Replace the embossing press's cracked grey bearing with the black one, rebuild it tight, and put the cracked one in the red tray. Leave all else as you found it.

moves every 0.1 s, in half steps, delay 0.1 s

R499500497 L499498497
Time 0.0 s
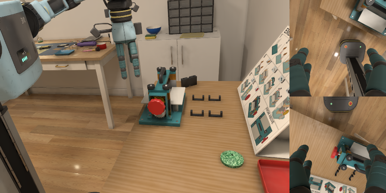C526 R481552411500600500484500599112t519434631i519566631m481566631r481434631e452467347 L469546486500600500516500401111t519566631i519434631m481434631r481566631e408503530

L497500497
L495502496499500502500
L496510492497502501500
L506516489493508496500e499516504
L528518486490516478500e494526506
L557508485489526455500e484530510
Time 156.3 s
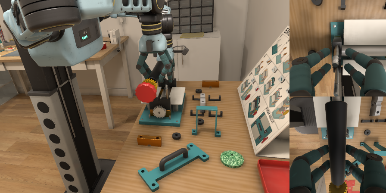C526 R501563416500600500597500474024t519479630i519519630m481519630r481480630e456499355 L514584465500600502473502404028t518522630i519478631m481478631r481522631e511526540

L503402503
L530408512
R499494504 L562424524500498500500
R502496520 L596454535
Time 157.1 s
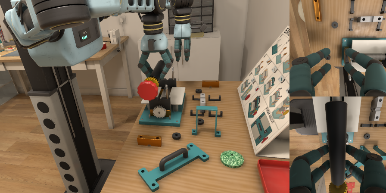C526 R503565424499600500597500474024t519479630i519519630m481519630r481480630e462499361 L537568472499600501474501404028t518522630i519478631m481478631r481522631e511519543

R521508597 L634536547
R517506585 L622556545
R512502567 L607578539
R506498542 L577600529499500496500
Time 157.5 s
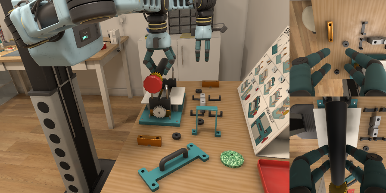C526 R507567438499600499597500474024t519479630i519519630m481519630r481480630e471500372 L558576479499600500474500403028t518522630i519478631m481478631r481522631e512522540

L551614518
L524604510
L509586505
L499554502
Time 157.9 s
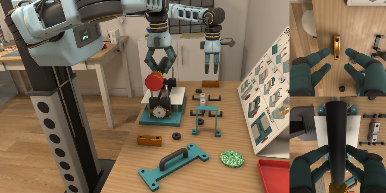C526 R507567441500600500597500474024t519479630i519519630m481519630r481480630e473500374 L565592481499600500474500403028t518522630i519478631m481478631r481522631e511528536

hold
hold
hold
hold
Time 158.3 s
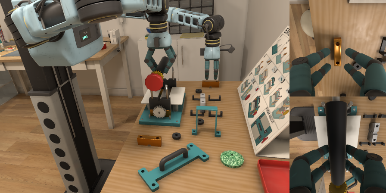C526 R507567441500600500597500474024t519479630i519519630m481519630r481480630e473500374 L565596481500600500474500403028t518522630i519478631m481478631r481522631e511529536

hold
R499504497500502500500
R499518497e503508503
R499542497e505516504
R498560499e509524505 Le504494495
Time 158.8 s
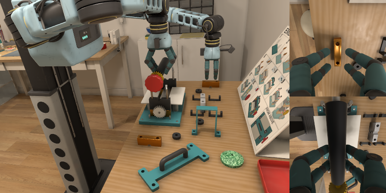C526 R507570441499600500596500474024t519479630i519519630m481519630r481480630e473502374 L565596481501600500474500403028t518522630i519478631m481478631r481522631e511530536

R496568499e510530507
R496564499e509530505
R496548499e507524504
R496534499e505518504
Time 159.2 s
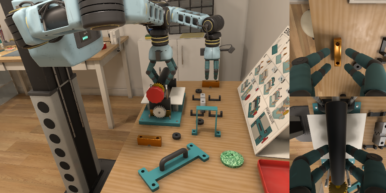C526 R507581441499600499596501474024t519479630i519519630m481519630r481480630e475506375 L565596481501600500474500403028t518522630i519478631m481478631r481522631e511528536

R496524499
R496522499
R496520499
R497522501t500518493i500468482m500467481r500533483
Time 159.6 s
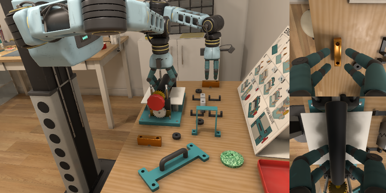C526 R507587440499600500596500474024t519479630i519519630m481519630r481480630e475509375 L565596481501600500474500403028t518522630i519478631m481478631r481522631e511528536

R497514501t500506498i500488496m500488495r500512496
Rt500499500i500501500m500501500r500499500
R496498499t500497500i500503500m500503500r500497500
Rt500496500i500505500m500505500r500496500
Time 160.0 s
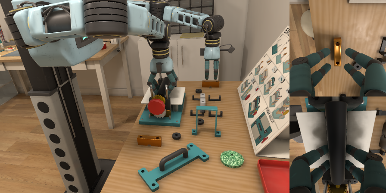C526 R507589441500600500596500474028t519477630i519521630m481521630r481478630e475510376 L565596481501600500474500403028t518522630i519478631m481478631r481522631e511528536

Rt500492500i500509500m500508500r500492500
Rt500493501i500509501m500508501
Rt500496501i500506501
Rm500503501 L498498499
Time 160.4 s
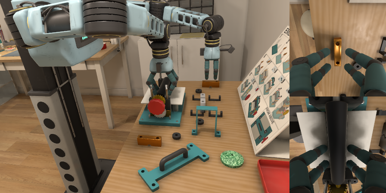C526 R507589440500600500596500474043t519470631i519529631m481529631r481471631e475510375 L565596482501600500474500403028t518522630i519478631m481478631r481522631e511528536

hold
hold
R498488499 L498512499500498500500
R498474499 L496526499
R497454501 L496540501
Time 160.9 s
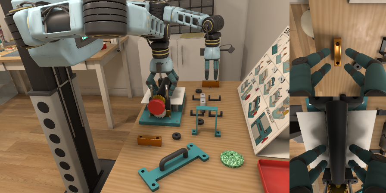C526 R507588440500600500596500474045t519470631i519531631m481531631r481470630e475509375 L565597482500600500474500403028t518522630i519478631m481478631r481522631e511529535

R496436499500502500500t500505500i500495500m500495500r500504501 L496544501
R494412492500510500500 L497540501500500500500
R491396476500520500500t500505500i500494500m500495500r500504501 L498530499t500496500i500504500m500505500r500496500
R481400448500546500500t500505500i500494500m500495500r500505500 L498516499t500491500m500509500
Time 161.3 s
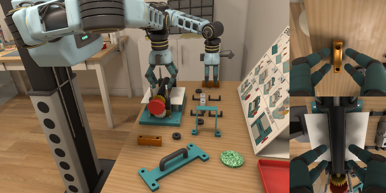C526 R507578440500600500596500471037t519474631i519527631m481527631r481472631e473504373 L565604482500600500475500403028t518522630i519478631m481478631r481522631e511532534

R472418417500572500500t500501500i500498500m500498500r500502500e437454434 Li500504500m500504500r500496500
R463454392500594500500t500509497i500487496m500487496r500514496 Lt500496500i500504500m500504500r500496500
R458484375499606502500t500501500i500498500m500498500r500503500 Lt500502500i500504500m500503500r500496500
R456506368499612502500t500507498i500489497m500489497r500511497 Li500504500m500499500r500496500
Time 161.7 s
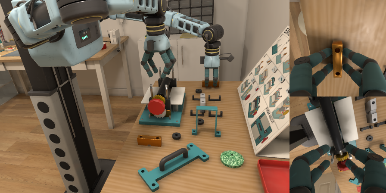C526 R503566427501600500578500437024t519479630i519520630m481520630r481479630e461498361 L565605482500600500475500403016t518515631i519482631m481483631r481517631e511533534

R457516366497614501500t500497501i500504501m500503501r500497501 Lt500500501i500501500m500501500r500500501
R456526368497616501500t500498501m500503501 Lt500486495i500519492m500519492r500481492
R455536372497612501500 Lt500474487i500536478m500537478r500464478
R459556384499602502500 Lt500469480i500543466m500544466r500457466
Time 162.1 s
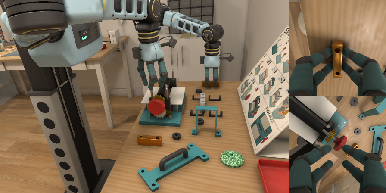C526 R497569406501600500527500404025t519479631i519520630m481520630r481480630e444502348 L565605482500600500475500403013t518514630i519485631m481485631r481514631e511533534

R463578400499588502500e422538462 Lt500473484i500539471m500540471r500461471
R473600426497564501500 L497486501t500476486i500537475m500538474r500464475
R482610452497542501500 L497470501t500477487i500536476m500537475r500465476
R489600475498522499500 L492436499m500536475
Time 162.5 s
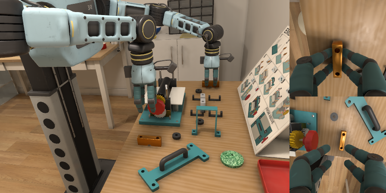C526 R492581391500600500481500402028t519478631i519522631m481522631r481479631e435508343 L565605481500600500475500403011t518513629i519486630m481486630r481513630e511532534

R493580489 L484406497500498500500t500477488i500535477r500466477
R495548496 L463382490m500536476
R494524500 L441376481
R496508501 L414386474
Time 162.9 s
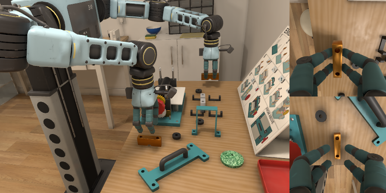C526 R491593389500600500475500403028t519478631i519522631m481522631r481478631e436512343 L562591480500600500475500403011t518513630i519486630m481486630r481513630e511526539

L395400468
L379416464
L374426462
L370432460t500478488r500467478
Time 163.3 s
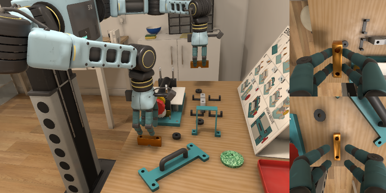C526 R491594389500600500475500403028t519478631i519522631m481522631r481478631e436512343 L546575475501600500475500403011t518513630i519486630m481486630r481513630e510521544

L368434460501502503500
L368444460
L372458461
L397486469
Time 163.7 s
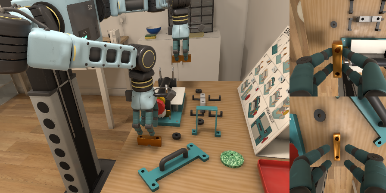C526 R491594389500600500475500403028t519478631i519522631m481522631r481478631e436512343 L525565468501600500475500403011t518513630i519486630m481486630r481513630e511518543

L429510479
L461516490
L480512496
hold
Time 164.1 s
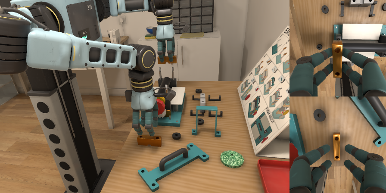C526 R491594389500600500475500403028t519478631i519522631m481522631r481478631e436512343 L514566465501600501475501403011t518513630i519486630m481486630r481513630e512519541

hold
hold
hold
L499502504502502501500
L499508504503502499500
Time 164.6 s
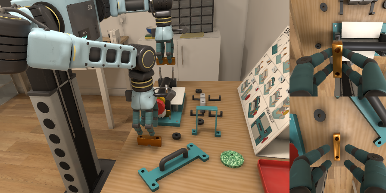C526 R491594389500600500475500403028t519478631i519522631m481522631r481478631e436512343 L514567465500600500475500403011t518513630i519486630m481486630r481513630e512519540

L499516504
L499522504
L497526503
L497528503
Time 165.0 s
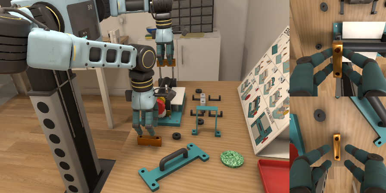C526 R491594389500600500475500403028t519478631i519522631m481522631r481478631e436512343 L514570465500600502474502404011t518513630i519486630m481486630r481513630e511520540

L497528501
L497526501
L499518502
hold
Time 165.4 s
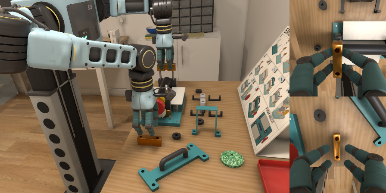C526 R491594389500600500475500403028t519478631i519522631m481522631r481478631e436512343 L514574465501600502474502404011t518513630i519486630m481486630r481513630e511522541

hold
L497498501
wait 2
L497512501
L497526501
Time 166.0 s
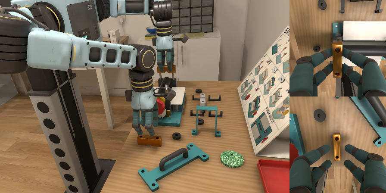C526 R491594389500600500475500403028t519478631i519522631m481522631r481478631e436512343 L514575465501600502474502404011t518513630i519486630m481486630r481513630e511523541

L497536501
L499536502
L497530501t500479489m500536475r500466478
L499522502t500483493i500528484m500529483r500473485
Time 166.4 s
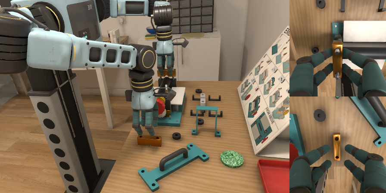C526 R491594389500600500475500403028t519478631i519522631m481522631r481478631e436512343 L514581465500600502474502404011t518513630i519486630m481486630r481513630e511525541

L497512501500500500500t500494498i500510496m500511496r500490496
Lt500501500i500499500m500499500r500501500
Lt500503500i500497500m500497500r500503500
Lt500504500i500495500m500495500r500505500
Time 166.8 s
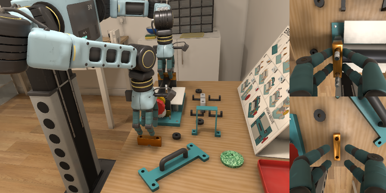C526 R491594389500600500475500403028t519478631i519522631m481522631r481478631e436512343 L514583465500600502474502404014t518515630i519484631m481484631r481515631e511526540

hold
Lm500497500
Lt500502500i500499500
hold
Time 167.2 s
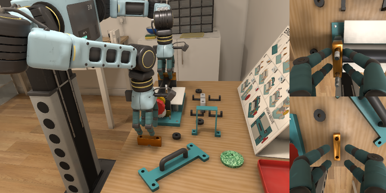C526 R491594389500600500475500403028t519478631i519522631m481522631r481478631e436512343 L514583465500600502474502404022t518519630i519480631m481480631r481520631e511526540

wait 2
R499506502 L499482502
R501516504 L499462502
R501534504 L499436502t500501500m500499500r500501500
R501548504 L505420504500506500500t500507500i500494500m500494500r500507500
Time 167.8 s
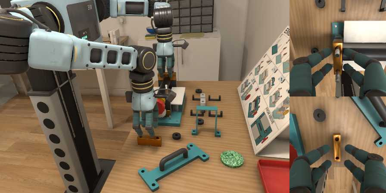C526 R491596389500600500475500403028t519478631i519522631m481522631r481478631e437512343 L514579465501600502474502404023t518519630i519480631m481480631r481520631e511524541

R499550502500500500500 L536422512500530500500t500508501i500493500m500493500
R497540501t500505500i500496500m500495500r500504500 L575436522499558502500r500506500
R497524501 L609462533499582502500
Rt500505500i500496500 L626486538497596501500r500502500
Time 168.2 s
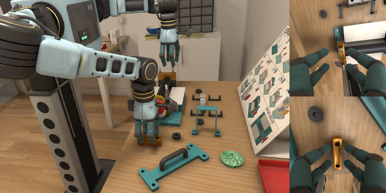C526 R491603389500600500475500403022t519481631i519520631m481519631r481481631e439515344 L523568467500600501451501413037t518527631i519474631m481473631r481526631e511520542

Rt500505500i500496500m500495500r500504500 L628520539497598501500
Rt500504500i500496500m500496500r500504500 L618550538498590499500
Ri500496500m500496500r500504500 L591586529498570499500
Rt500506497i500492497m500491496r500508497 L560612521499548497500
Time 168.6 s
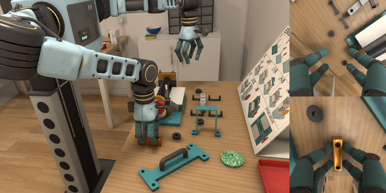C526 R491604389500600500475500403016t519485632i519516631m481516631r481484631e439515344 L542574473498600500415499447038t518527631i519473631m481473631r481527631e511521542

Rt500518491i500475487m500473486r500525487 L532624512
Rt500526485i500463476m500462475r500536476 L513624506499512497500
Rt500523487i500466479m500466478r500533479 L501606503
R497496501t500522488r500532480 L497584501
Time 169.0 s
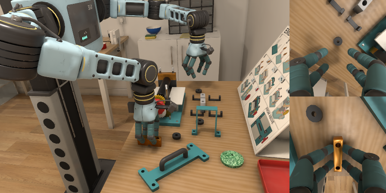C526 R491604389500600500475500403011t519487630i519515630m481514630r481486630e439515344 L547593474499600500410499457038t518527631i519473631m481473631r481527631e510529541

R497486501t500523488i500466478m500465477r500533479 L496554501
R499468502i500465477e494486498
R499436502e487474496 Le501498498
R499404502e480466496 L497502501
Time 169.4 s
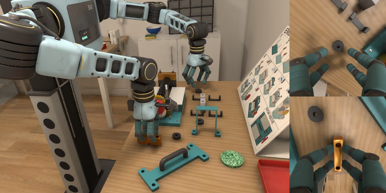C526 R491600389500600500475500403011t519487630i519515630m481514630r481486630e438513344 L547599474499600500410499457038t518527631i519473631m481473631r481527631e510531540

R501378511e484460499
R505364523
R514368549
R522380574
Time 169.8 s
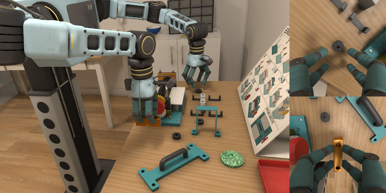C526 R492580392501600500475500403011t519487630i519515630m481514630r481486630e435507344 L547599474499600500410499457038t518527631i519473631m481473631r481527631e510531540

R533404601
R537424619e602448562
R541444629e607454572
R539460628e603462579
